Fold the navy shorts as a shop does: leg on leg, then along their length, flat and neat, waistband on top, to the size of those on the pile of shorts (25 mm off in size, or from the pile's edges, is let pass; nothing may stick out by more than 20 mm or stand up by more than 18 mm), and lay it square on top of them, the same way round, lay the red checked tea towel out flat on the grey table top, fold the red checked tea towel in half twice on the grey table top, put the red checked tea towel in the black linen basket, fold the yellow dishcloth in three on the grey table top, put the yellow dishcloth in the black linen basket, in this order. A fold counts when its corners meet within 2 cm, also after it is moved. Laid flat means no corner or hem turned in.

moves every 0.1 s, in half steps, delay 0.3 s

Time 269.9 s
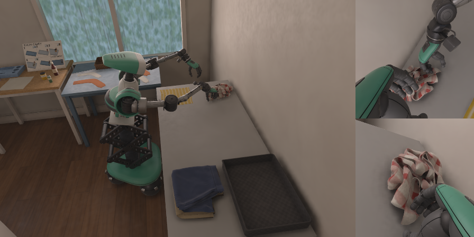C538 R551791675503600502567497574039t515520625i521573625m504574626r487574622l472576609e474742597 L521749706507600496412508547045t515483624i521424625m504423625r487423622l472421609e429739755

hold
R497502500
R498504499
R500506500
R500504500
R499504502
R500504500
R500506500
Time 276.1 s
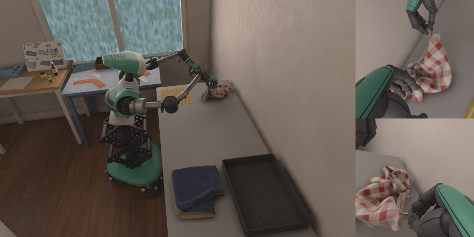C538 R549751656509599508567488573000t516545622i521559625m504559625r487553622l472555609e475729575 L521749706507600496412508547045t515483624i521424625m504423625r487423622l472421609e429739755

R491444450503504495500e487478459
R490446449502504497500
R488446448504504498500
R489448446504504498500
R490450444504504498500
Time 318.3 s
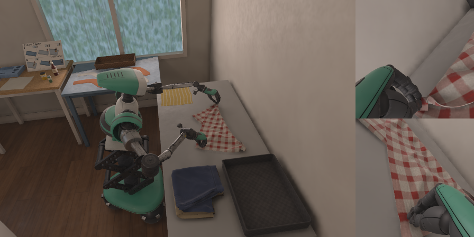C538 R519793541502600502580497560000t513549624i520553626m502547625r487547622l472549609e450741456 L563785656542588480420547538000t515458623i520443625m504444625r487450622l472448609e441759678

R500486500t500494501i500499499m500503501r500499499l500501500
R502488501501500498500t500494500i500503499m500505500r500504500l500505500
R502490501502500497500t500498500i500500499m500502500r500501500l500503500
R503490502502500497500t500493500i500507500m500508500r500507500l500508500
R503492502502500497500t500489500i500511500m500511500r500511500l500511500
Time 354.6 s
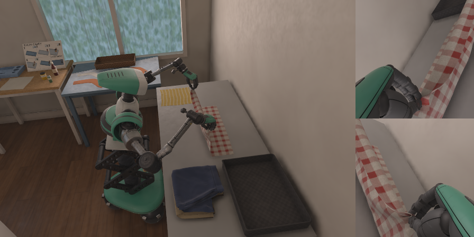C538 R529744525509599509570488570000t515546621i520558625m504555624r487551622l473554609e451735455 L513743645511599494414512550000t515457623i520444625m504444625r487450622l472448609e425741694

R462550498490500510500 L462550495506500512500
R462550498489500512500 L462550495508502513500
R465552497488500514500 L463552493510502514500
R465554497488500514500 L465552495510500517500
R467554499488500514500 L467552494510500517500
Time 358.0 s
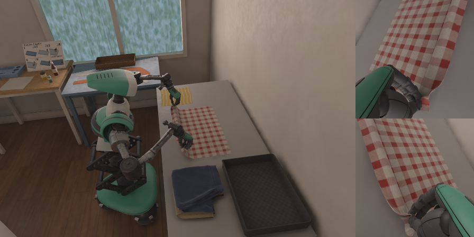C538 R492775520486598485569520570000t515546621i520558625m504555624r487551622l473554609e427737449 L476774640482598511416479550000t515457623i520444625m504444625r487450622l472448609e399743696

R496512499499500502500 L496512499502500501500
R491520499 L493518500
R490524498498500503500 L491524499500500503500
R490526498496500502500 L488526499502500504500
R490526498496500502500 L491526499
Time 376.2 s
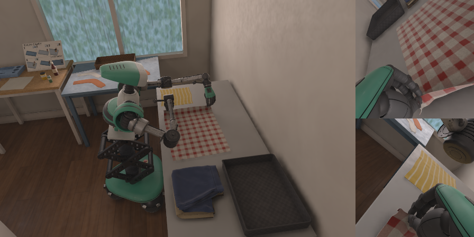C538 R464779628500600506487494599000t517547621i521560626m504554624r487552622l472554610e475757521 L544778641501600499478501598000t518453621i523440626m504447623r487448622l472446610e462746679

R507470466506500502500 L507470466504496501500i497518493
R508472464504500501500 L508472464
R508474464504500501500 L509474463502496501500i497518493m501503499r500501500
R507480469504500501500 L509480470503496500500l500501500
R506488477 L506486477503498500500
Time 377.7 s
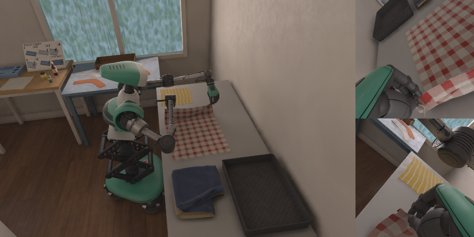C538 R467768614499599513488487598000t517547621i521560626m504554624r487552622l472554610e470754507 L548767628500600504474496596000t515448619i522441626m505449623r487450622l472448610e467737668

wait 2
B500495500
B500485500
B500474500
B501463500
B501454500
B501446500
B500441500
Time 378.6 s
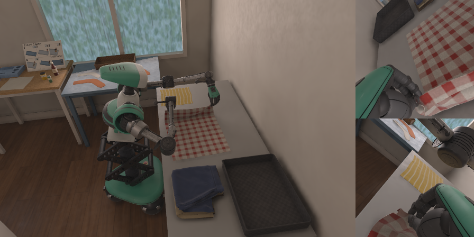C538 R468768607499599512487488598000t517547621i521560626m504554624r487552622l472554610e471754501 L549767621500600503473497596000t515448619i522441626m505449623r487450622l472448610e467737662

B500438500
B501437501
B501438500
B501441500
B500446500
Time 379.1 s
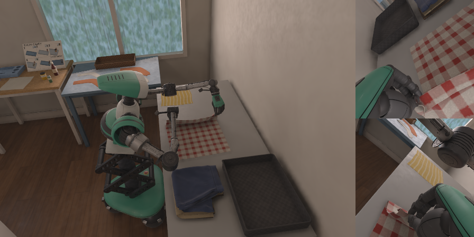C538 R473768573499599513487487598000t517547621i521560626m504554624r487552622l472554610e476754466 L554767587500600504474496596000t515448619i522441626m505449623r487450622l472448610e472737627

B500453500
B500462500
B501472500
B500483500
hold
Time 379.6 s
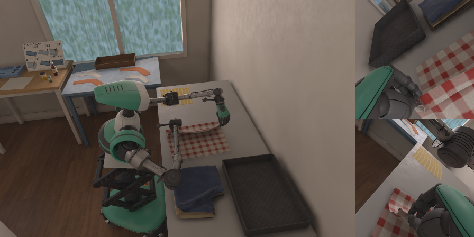C538 R477768546499599513488487598000t517547621i521560626m504554624r487552622l472554610e479754439 L558767560500600504474496596000t515448619i522441626m505449623r487450622l472448610e476737600

hold
hold
hold
hold
hold
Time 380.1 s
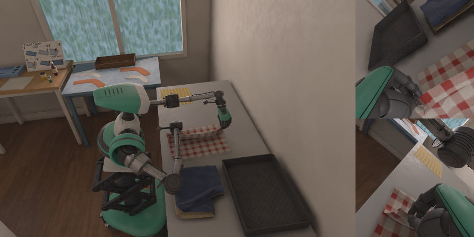C538 R477768543499599513487487598000t517547621i521560626m504554624r487552622l472554610e480754435 L558767557500600504473497596000t515448619i522441626m505449623r487450622l472448610e477737596

hold
hold
hold
hold
R500504493 L501502496
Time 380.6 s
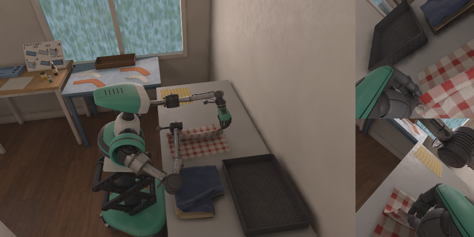C538 R477768542499599513487487598000t517547621i521560626m504554624r487552622l472554610e480754435 L558767556500600504474496596000t515448619i522441626m505449623r487450622l472448610e477737596

R501508488503500500500 L502508490
R503514482504500501500 L503514482502500501500
R505518476506498502500 L503518478503498502500
R505520476506498502500 L505518476
R505520476507498500500 L505520476503498500500
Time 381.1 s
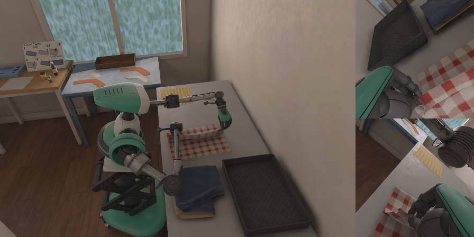C538 R478769541499599514487486598000t517547621i521560626m504554624r487552622l472554610e479754433 L559768555499600504474496596000t515448619i522441626m505449623r487450622l472448610e477737595

R503522478 L504522481
R503522478504500501500 L504522481503500500500
R505522476506500502500 L507522480503498500500
R505522476507498500500 L505522479503498500500
R505524479507498500500 L504522481504498501500
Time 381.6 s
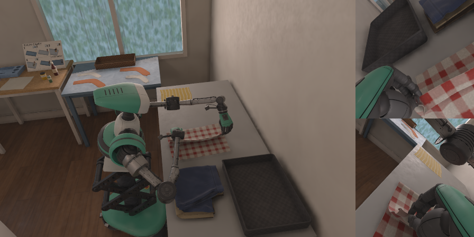C538 R479775535498598519486481597000t517547621i521560626m504554624r487552622l472554610e471757425 L560774549498600506472494596000t515448619i522441626m505449623r487450622l472448610e478738590

R504524481506498502500 L504522481
R504526481506498502500 L504524483502498501500
R504526483506500502500 L504526483502498501500
R503528485507500500500 L503526485
R504528488 L502524490e501490481
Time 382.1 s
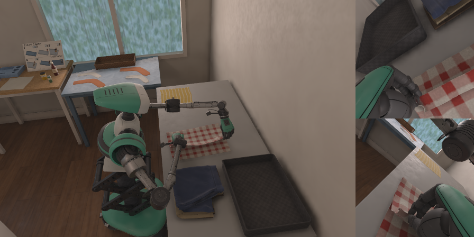C538 R480781529496597525485475596000t517547621i521560626m504554624r487552622l472554610e463758418 L561780544497600509471491595000t515448619i522441626m505449623r487450622l472448610e478738583

R502524490504500501500 L503522492e500490483
R502516494 L502514497501500498500
hold
R500502500
hold
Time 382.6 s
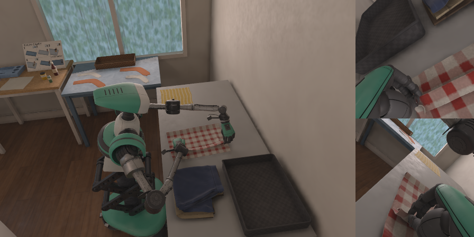C538 R481788526495595530485469594000t517547621i521560626m504554624r487552622l472554610e457758413 L562787541497599510470490595000t515448619i522441626m505449623r487450622l472448610e478736577

hold
R500500497 L500500497497498500500
R501500496 L502500494
R500500493498500499500 L502502490496498499500
R499498492 L502500484494496498500
R499500492497500500500 L502502487494494498500
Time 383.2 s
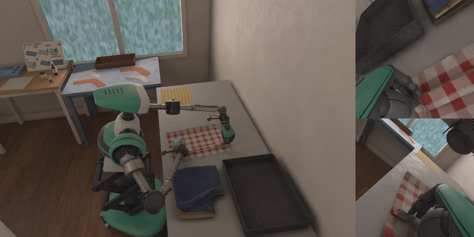C538 R481789525495595530485469594000t517547621i521560626m504554624r487552622l472554610e456758413 L562787540497600509470490595000t515448619i522441626m505449623r487450622l472448610e478737576

R501500491497500500500 L502502487494496498500e501502513
R501500491 L502502490496496499500e500498507
R500500493498500499500 L501500491497496498500e501500506
Le501502506
hold
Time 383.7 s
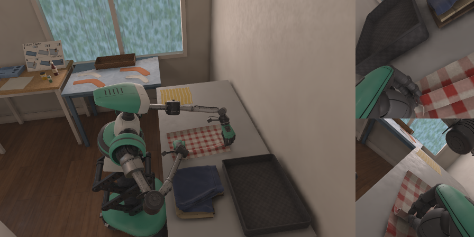C538 R481789524495596528485471595000t517547621i521560626m504554624r487552622l472554610e455757412 L563788536498600505467495594000t515448619i522441626m505449623r487450622l472448610e478738578

hold
hold
R500498500 Lt503486493
Rt500511495i500486495m500498499r500502500l500502500 L501496498t502493497i498514495m500501500r500498500l500498500
R501498498t499494501i500498498m500507501r500508500l500505500 Lt501510503i499503498m500493502r500493500l499491500
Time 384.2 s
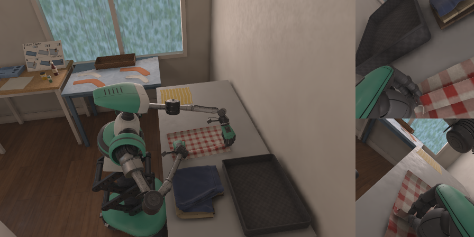C538 R481789523496596528485472595000t517547621i521560626m504554624r487552622l472554610e455757411 L563788535499600503465497594000t515448619i522441626m505449623r487450622l472448610e478738579

R501498496t498478503i500509499m500512501r500519501l500514500 L501496496t500527505i499490499m500487501r500480501l500483500
R501498496t497475503i499511499m500514501r500515500 L499498494t500529505i500488499r500483500l500484500
R500496497i500511501m500511501r500510500 L499496494t499520502i500489500m500487501r500490499
R500496497t499493501i500504501l501507499 L500496497t500507500i500496500r500497499l501495499e502490490
R501496496 L501496496t500501500e504490488
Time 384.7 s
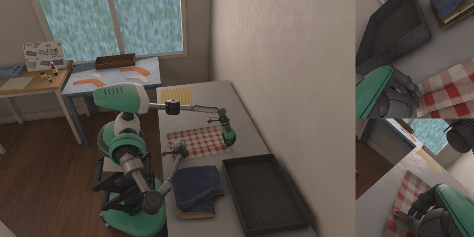C538 R481789522496596528485472595013t516535623i521563624m504562624r487565622l472563610e455756411 L563788535499600503465497594009t515463623i521438625m504440624r487437622l472435610e478737578

R501498496 L501496496500500500500l500499500e501494488
R499498494 Le501498491
L500498497
R500500497 L500498497e500498493
Le500500493
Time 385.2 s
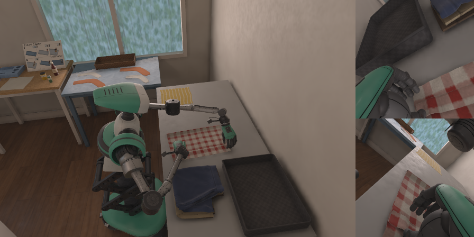C538 R482788521496596528485472595033t514523624i521570625m504571625r487571622l473572609e454756411 L563787534499600503465497594030t515476624i521430625m504430625r487431621l473428609e478736576

hold
R500498500
hold
R499498502498500499500t501498500i500502500m500502500r500503500l500503500 Lt500504500i500497500m500497500r500496500l500497500
R502496504493500500500t501497500i500503500m500503500 L498496503497502500500i500496500m500496500l500496500
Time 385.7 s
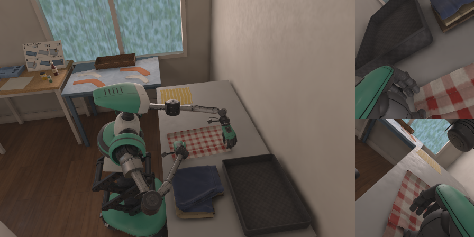C538 R482788520496596528485472595033t514523625i521570625m504571625r487571622l473573609e454755410 L564787533499600503465497594030t515476624i521430625m504430625r487431621l472428609e478736574

R507490505487500498500 L495492504494504498500
R513486509478500497500t500499500 L491490506490506498500
R518486513471500496500t500498500i500502500m500502500r500502500l500502500 L486490510486508495500t500503500i500497500m500497500r500497500l500497500
R524490515469500495500t500495500i500505500m500505500r500505500l500505500 L483494510485508494500t500505500i500495500m500495500r500494500l500495500
R527494514469500495500 L479498509485508497500r500495500
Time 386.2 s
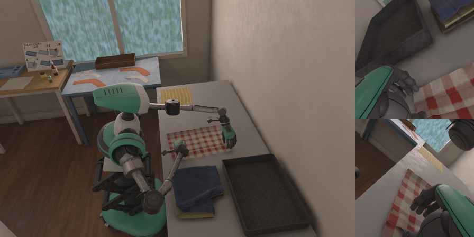C538 R483787521497598521484479596038t515520625i521573625m504573625r487573622l473575609e459756414 L563786533500600500467500594037t515479624i521427625m504427625r487427621l472424609e478737581

R528500515471500496500 L474500509485508497500e490522559
R528502515472500495500r500502500 L474504509485506497500t500502500i500498500m500498500r500498500l500498500e487520557
R524508515472500495500t500498500i500501500m500501500l500502500 L479508509487506498500e487522542
R515510513476500495500i500501500e538486544 L484510508487506498500
R507514507485500497500 L491514506
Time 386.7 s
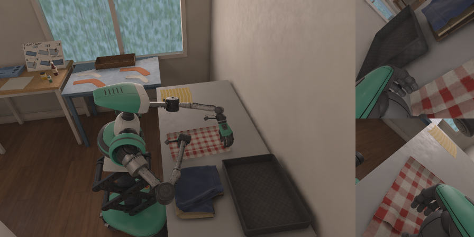C538 R490786524500600494484506599048t515516625i521578625m504578625r487578622l473580609e474756428 L558785535504599487474513596047t515484624i521422625m504422625r487421621l472419609e475743598

R503514502 L496514502497502500500
L498508499
R498502499
hold
hold
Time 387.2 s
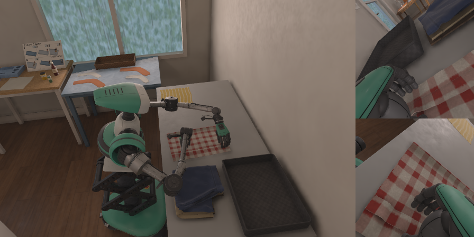C538 R493789525503598479484521596050t515514625i521579625m504579625r487579622l473582609e479755434 L555787537505598480477521595049t515485624i521421625m504420625r487420621l472418610e474747602

R488502496 L511500498
R477502491 L524500497
R474502489 L528500495
R476502488 L525500496
R485502494 L516500499
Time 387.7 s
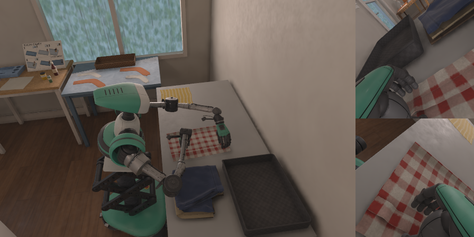C538 R491789524504598479484521596050t515514625i521579625m504579625r487579622l473582609e478755432 L558788536504598480477521595049t515485624i521421625m504420625r487420621l472418610e475746597

R494500498
hold
hold
hold
R500500500
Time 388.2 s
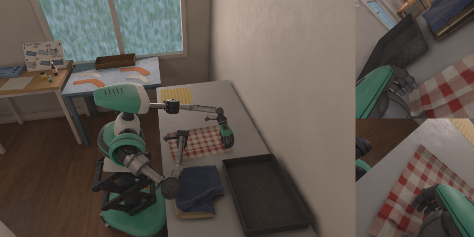C538 R487790523504598479485521597050t515514625i521579625m504579625r487579622l473582609e476756430 L561789536504598480478521595049t515485624i521421625m504420625r487420621l472418610e477744591

L500500500
L500502500
R498502499
L498502499
hold
R500500500 L500502500
hold
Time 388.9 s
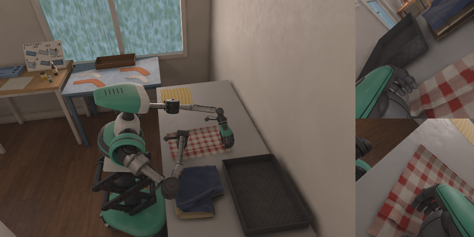C538 R487790523504598479484521597050t515514625i521579625m504579625r487579622l473582609e476756430 L561789536504598480477521595049t515485624i521421625m504420625r487420621l472418610e477745591

R500502500
L498500499
L498502499
L500502500
R500500500
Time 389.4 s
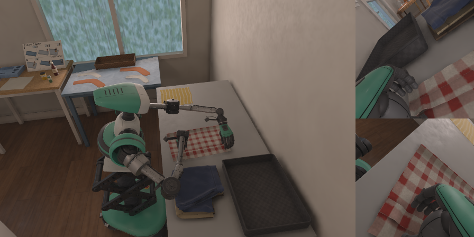C538 R488790523504598479484521597050t515514625i521579625m504579625r487579622l473582609e476756430 L561789536504598480477521595049t515485624i521421625m504420625r487420621l472418610e477745590

Lt501501500
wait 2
R500500497 L500500497
R499500494 L501498496
R500500493 L500498493
R501498491 L500498490t500501500
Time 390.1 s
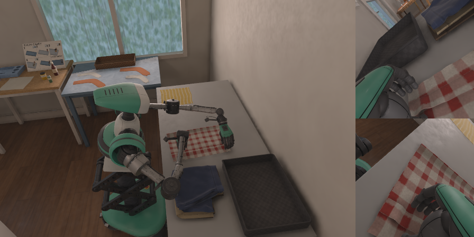C538 R488791523504598479484521597050t515514625i521579625m504579625r487579622l473582609e476756430 L561790536504598480477521595049t515485624i521421625m504420625r487420621l472418610e477745590

R501498488 L501498488
R501500488 L501498488t500501501
R501500488 L501498488t500500501
R500500490 L501500488t500499500
R500498493 L501500491
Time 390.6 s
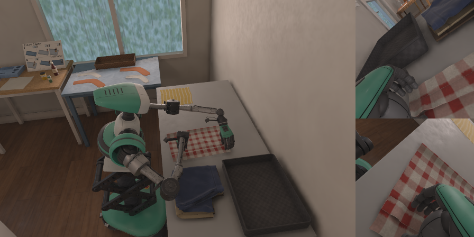C538 R488791520504598479484521597050t515514625i521579625m504579625r487579622l473582609e474755428 L561789533504598480477521595051t515487624i521421625m504420625r487420621l472418610e477744588

R500498493 L502500494
Lt500499500
Lt500499500
L498498499
Lt500499500
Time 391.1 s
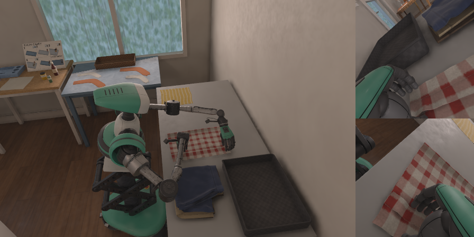C538 R488791518504598479484521597050t515514625i521579625m504579625r487579622l473582609e473755426 L562790531504598480477521595051t515486624i521421625m504420625r487420621l472418610e477744585

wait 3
L500498500
L500496500
L501494498
L501496496
L501498491
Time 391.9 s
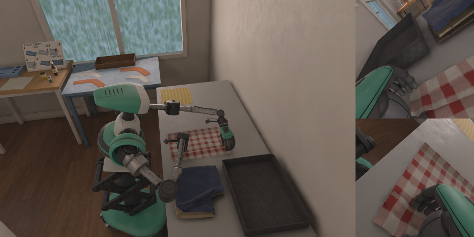C538 R488791518504598479484521597050t515514625i521579625m504579625r487579622l473582609e473755426 L562789531504598480477521595050t515486624i521421625m504420625r487420621l472418610e477744586

L500498490
R500500500 L500498490
L501500491
L501500491
L500498490
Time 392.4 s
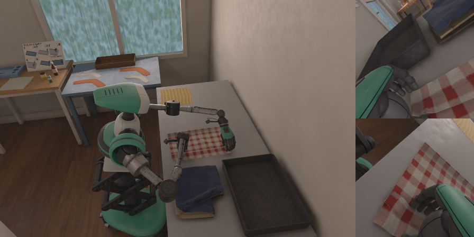C538 R488791518504598479484521597050t515514625i521579625m504579625r487579622l473582609e473755426 L562789529504598480478521595050t515485624i521421625m504420625r487420621l472418610e478743584

hold
L501498496
hold
hold
hold
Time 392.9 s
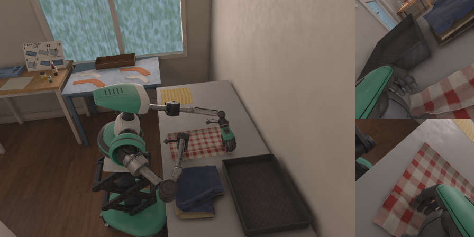C538 R488791518504598479484521597050t515514625i521579625m504579625r487579622l473582609e473755426 L562789527504598480477521595050t515485624i521421625m504420625r487420621l472418610e478742580

hold
L498500496
L497500493
L495498489
L495498487
L493498485
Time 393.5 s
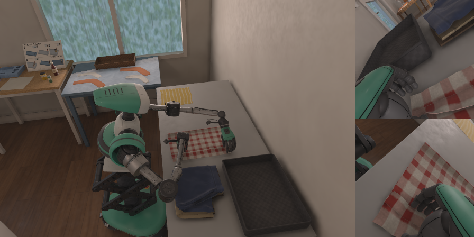C538 R488791518504598479484521597050t515514625i521579625m504579625r487579622l473582609e473755426 L562789526504598480478521595050t515485624i521421625m504420625r487420621l472418610e478742580

L493500485
L492498487
L489498488
L488498489
L488498489
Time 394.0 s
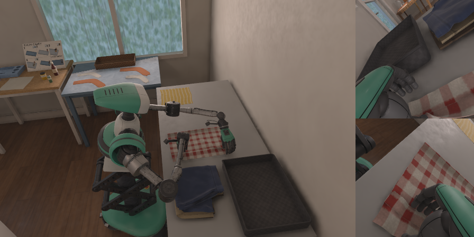C538 R488791518504598479484521597050t515514625i521579625m504579625r487579622l473582609e473755426 L561788523504598480477521595050t515485624i521421625m504420625r487420621l472418610e478744582

L488500489
L487500491
L490500493
L493498495
hold
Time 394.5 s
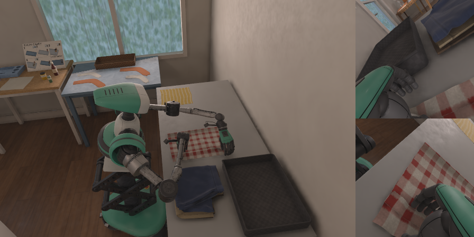C538 R488791518504598479484521597050t515514625i521579625m504579625r487579622l473582609e473755426 L558788520504598480477521595050t515485624i521421625m504420625r487420621l472418610e477746586

L497498500
hold
hold
R500492500 L498500503
R498486499 L494500508
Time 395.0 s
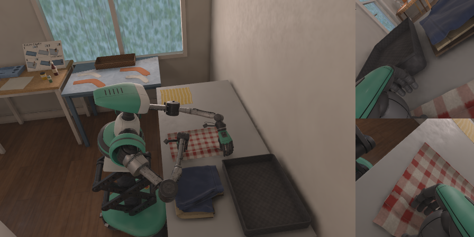C538 R488791518504598479484521597050t515514625i521579625m504579625r487579622l473582609e473755426 L557788519504598480477521595050t515485624i521421625m504420625r487420621l472418610e477746587

R500478497 L489500512
R501472496500502500500 L484500513
R501468491504504501500 L481500509e494502533
R501470488506506502500 L480500503
R502470487506508502500 L478498499
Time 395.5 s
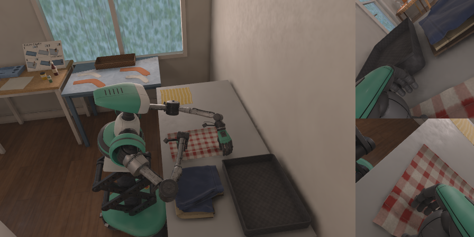C538 R488788518504598479484521597050t515514625i521579625m504579625r487579622l473582609e474754426 L556788521504598480477521595050t515485624i521421625m504420625r487420621l472418610e476747590

R503472485507508500500 L477502498
R503472482507508500500 L477500498
R502474480506508502500 L477500498
R504476481506508502500 L475500497
R504476481507510500500 L474500499
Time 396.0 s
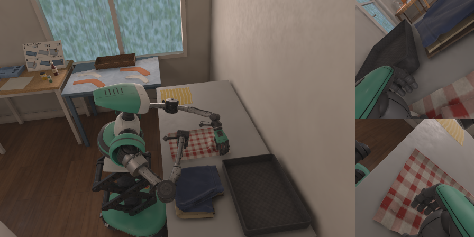C538 R489780514502599485491515598050t515514625i521579625m504579625r487579622l473582609e470751421 L550788521505598480477521595050t515485624i521421625m504420625r487420621l472418610e474749599

R504476481507510500500 L473500496
R502476480504510501500 L475500497
R505476479504510501500 L475500497
R505478479504510501500 L474500499
R506478477503512500500 L473500496e493496520
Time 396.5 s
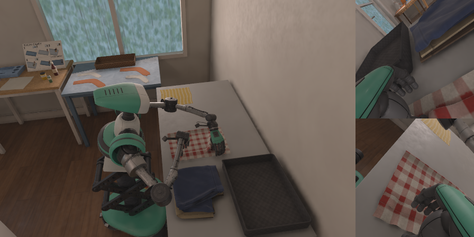C538 R490774510500600490498510600050t515514625i521579625m504579625r487579622l473582609e466748416 L544788521505598480477521595050t515485624i521421625m504420625r487420621l472418610e472750604

R505478476503512500500 L475500497
R507478476506510499500 L475498497
R506482475506510499500 L475500497
R507482476503510500500 L476498495
R507482476503510500500 L476498495
